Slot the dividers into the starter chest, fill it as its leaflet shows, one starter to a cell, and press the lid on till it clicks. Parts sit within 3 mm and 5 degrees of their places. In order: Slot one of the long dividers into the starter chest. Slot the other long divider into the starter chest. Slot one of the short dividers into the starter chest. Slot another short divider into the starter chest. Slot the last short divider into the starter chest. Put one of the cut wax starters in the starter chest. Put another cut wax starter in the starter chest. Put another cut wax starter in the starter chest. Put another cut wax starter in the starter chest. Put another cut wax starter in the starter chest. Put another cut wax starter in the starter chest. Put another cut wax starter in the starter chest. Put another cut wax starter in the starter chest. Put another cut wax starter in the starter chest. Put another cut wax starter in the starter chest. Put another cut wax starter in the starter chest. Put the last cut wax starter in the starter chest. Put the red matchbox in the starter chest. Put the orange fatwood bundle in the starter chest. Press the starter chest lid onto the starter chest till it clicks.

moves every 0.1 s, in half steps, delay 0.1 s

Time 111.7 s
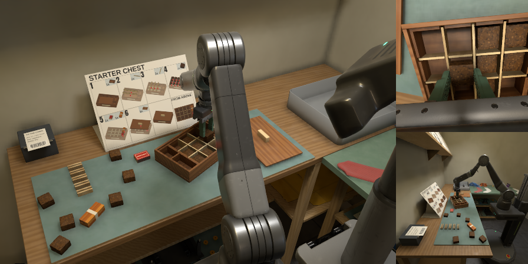C537 R506709524500600500434500425039e508593452

R499518497500500500523
hold
hold
R501498498
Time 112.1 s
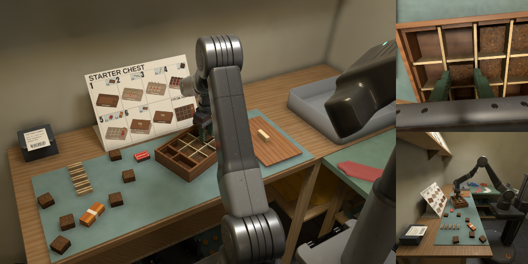C537 R506713524500600500434500425047e508594453

hold
hold
hold
hold
R499486497
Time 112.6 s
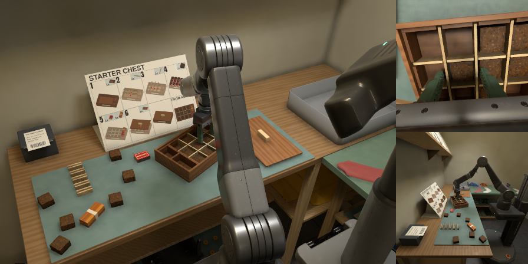C537 R506713524500600500434500425062e508594453

R499474497500500500496
R499458497
R496452494
R483462478
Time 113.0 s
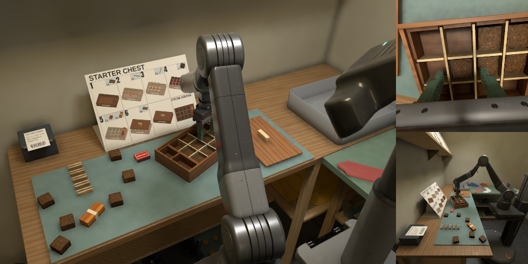C537 R506706524500600500434500425059e509590449

R467478459
R449488439500498500500
R436492428
R430496421500496500500
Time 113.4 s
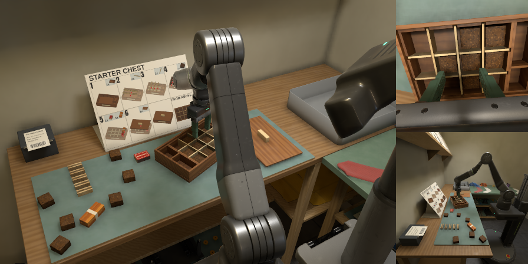C537 R497702514500600500435500424058e505584440

R430498419500496500500
R430498419500496500500
R430500419499496502500
R430500421499494502500
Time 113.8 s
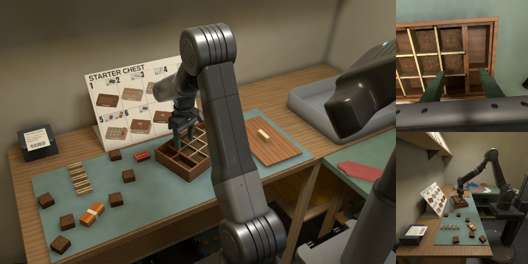C537 R481701497501600500437501423058e498579429

R430502421500494500500
R430502419500494500500
R430502419497494501500
R430502421499494502500
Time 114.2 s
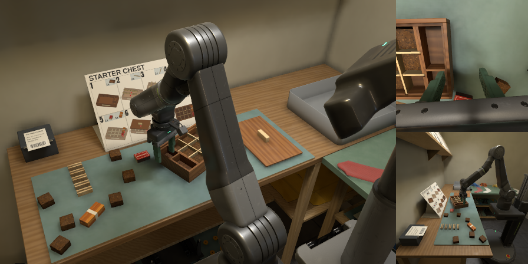C537 R468702481501600501440501420058e493577422

R430504419500494500500
R432504420500494500500
R432504422499494502500
R432504422499494502500
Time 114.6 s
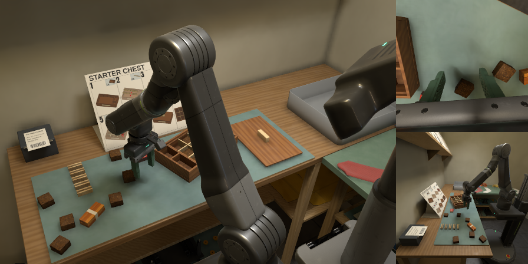C537 R452703464501600501443501418058e487576413

R430504419497494501500
R430504419497494501500
R432504422499494502500
R432504422499494502500
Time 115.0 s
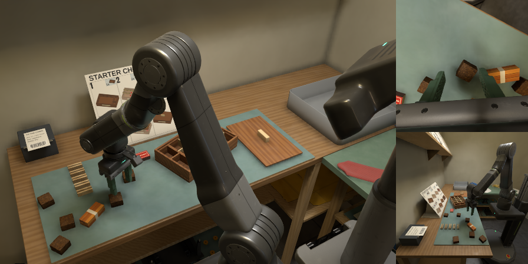C537 R434705445501600500448500415058e479577402

R432504422500494500500
R432506420500494500500
R432506422499494502500
R432506422
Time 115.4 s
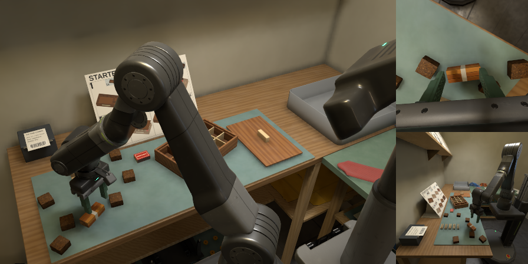C537 R419706427501600501452501412058e471579393

R433506423497498501500
R441506430497496501500
R448506441
R465504458
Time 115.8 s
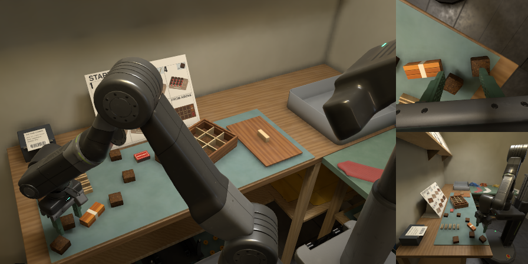C537 R406707413501600500454500411058e465582387

R480502473
R492500488
R499498497500498500500
R502498501
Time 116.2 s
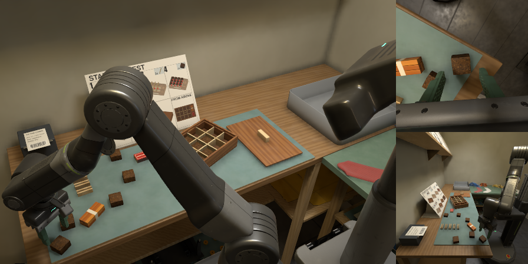C537 R400708406500600500454500411058e462584384

hold
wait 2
R504498501
hold
hold
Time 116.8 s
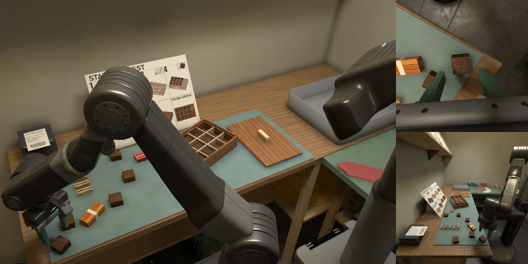C537 R400708406500600500455500411058e462584384

hold
R502510501
R504524501
R504538501
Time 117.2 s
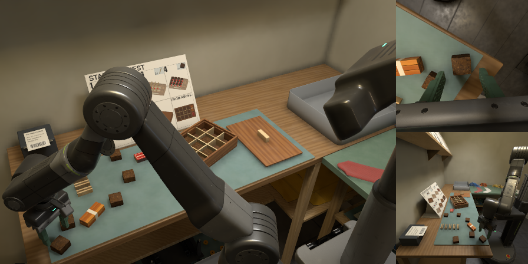C537 R400710407500600500455500411058e461585384

R502546501
R502538501
R502522501
R503508499
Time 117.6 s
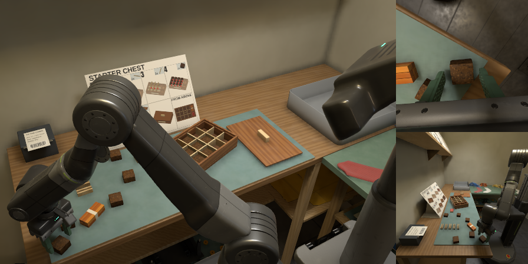C537 R400719407501600500455500411058e456589385

hold
hold
R502498501500500500474
hold
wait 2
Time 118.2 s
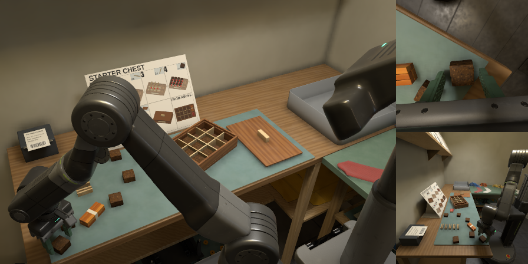C537 R400719407501600500455500411050e456590385

hold
hold
hold
R503498499500500500490
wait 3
R502486501
R502472501
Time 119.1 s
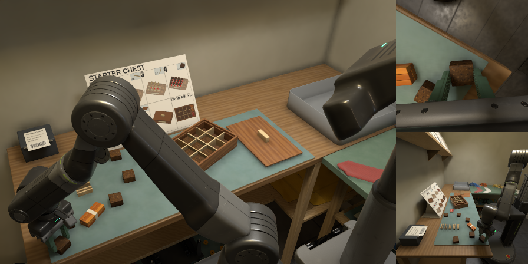C537 R400719407501600500455500411039e456590385

R510452508
R522440519
R543440538500502500500
R564450557500504500500
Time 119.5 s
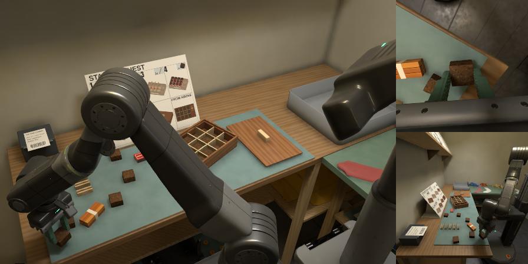C537 R403708410500600500455500411039e465582387

R575462568
R579472572500502500500
R581480572500504500500
R581486574503506499500
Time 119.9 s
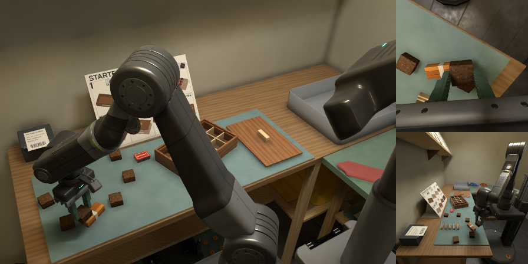C537 R417701423500600499453499412039e474577392

R581490574503506499500
R581492574
R582494575500506500500
R582496575501506498500
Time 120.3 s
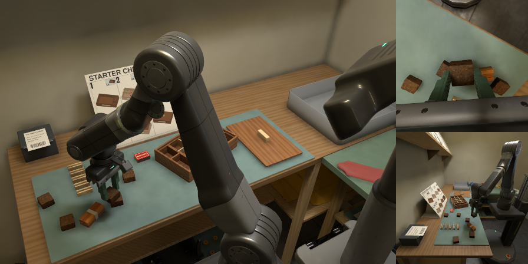C537 R435699439500600500450500414039e484573399

R582496575501506498500
R582498575501506498500
R582500575502506501500
R581500574502508501500
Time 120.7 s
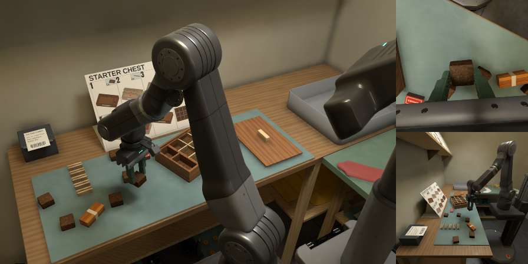C537 R453699456500600499446499416039e491572406

R581500574501508498500
R580504576501506498500
R580504576501506498500
R582504575503506499500
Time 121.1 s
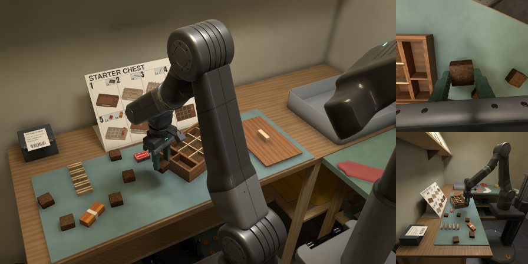C537 R470699472500600499441499419039e497573415

R582506575503506499500
R580506576500506500500
R578506575500506500500
R581506574
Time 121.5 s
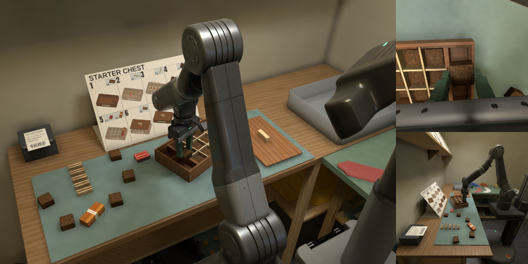C537 R488701489500600499437499422039e503576426

R581508572503504499500
R579508572501504498500
R573506567501504498500
R561506558
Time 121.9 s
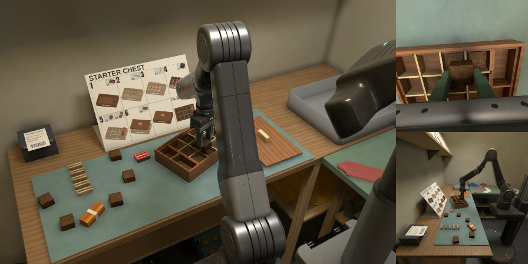C537 R508703507500600499435499424039e511582440

R544504541
R527502523
R512500509
hold
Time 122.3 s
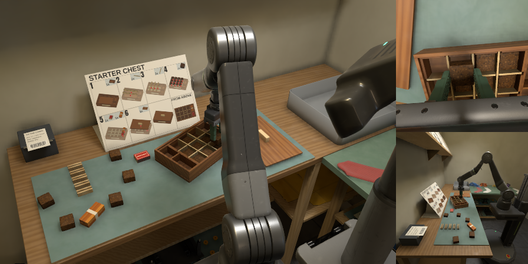C537 R516704515500600500434500425039e514585445

hold
hold
hold
R498498495
hold
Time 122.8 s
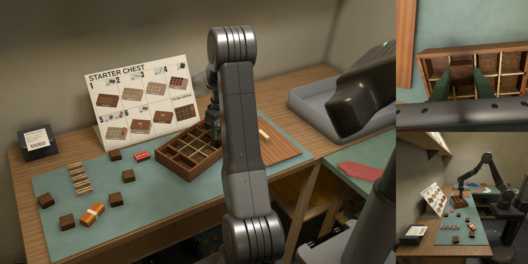C537 R516704515500600500434500425039e514585444

hold
R499498497
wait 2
R499506497500502500500
R498518499
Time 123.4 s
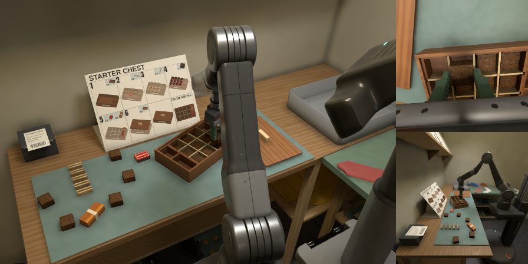C537 R516704515500600500434500425039e514585444

R498530499
R499536497
R501528498
R501518498502500501523
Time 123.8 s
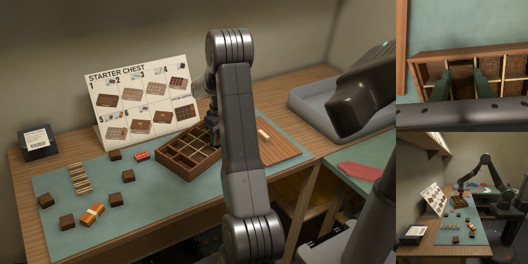C537 R516711515500600500434500425039e513589448

hold
R499500497
hold
hold
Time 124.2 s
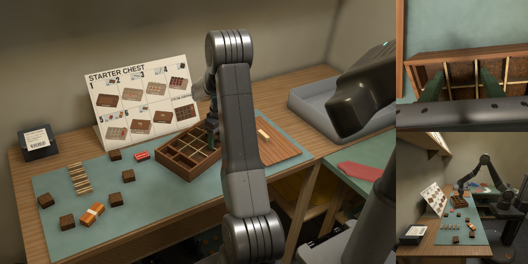C537 R516713515500600500434500425062e513589449

hold
hold
R501486498
R501472498500500500496
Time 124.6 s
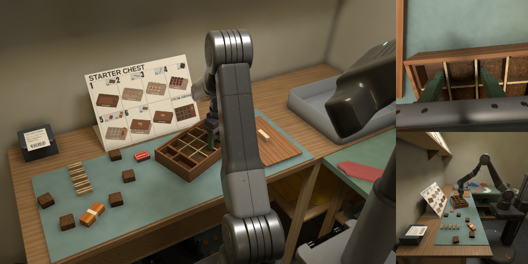C537 R516712515500600500434500425062e513589449

R497456497
R490450492
R473462477500502500500
R453480460500504500500
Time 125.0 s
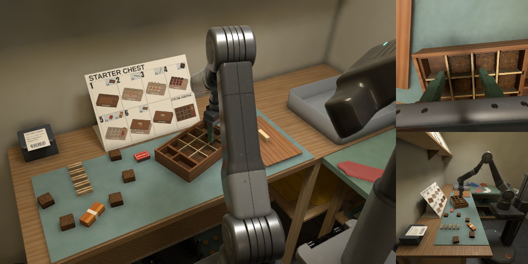C537 R514703514500600500433500426058e514585444

R433490446500508500500
R418494436500510500500
R414498430500512500500
R413502432500514500500
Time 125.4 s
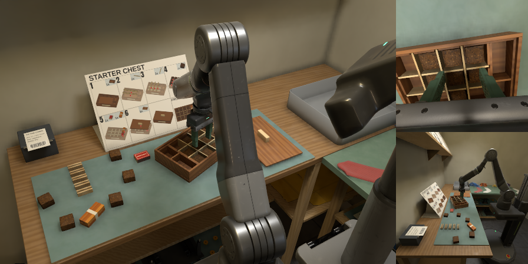C537 R499701502500600500429501430058e508580436

R413504432500514500500
R413504432499516502500
R414504430499516502500
R414506430499516502500
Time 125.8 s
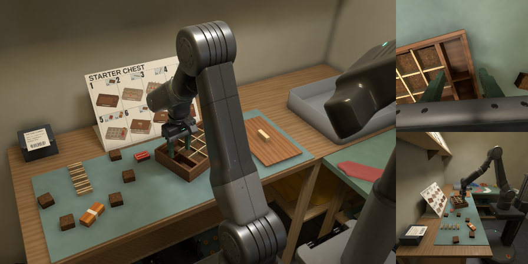C537 R479703487501600500421501439058e499577427

R414506430499518502500
R413508432500518500500
R413508432500516500500
R415510431497516501500
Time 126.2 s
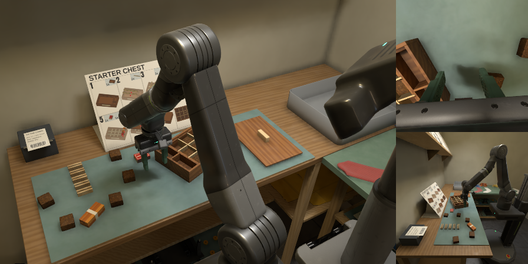C537 R457705471501600501413501451058e488577417

R415510431497514501500
R417510433499512502500
R423508438499512502500
R433508446499510502500
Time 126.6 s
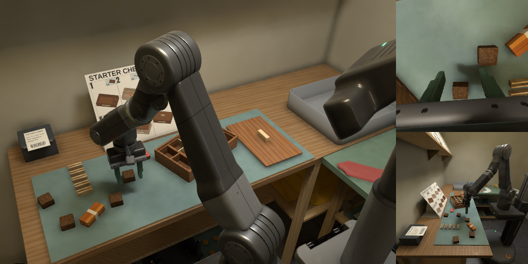C537 R439707456501600500408501460058e479579410

R452506462499506502500
R473504477499504502500
R489502489
hold
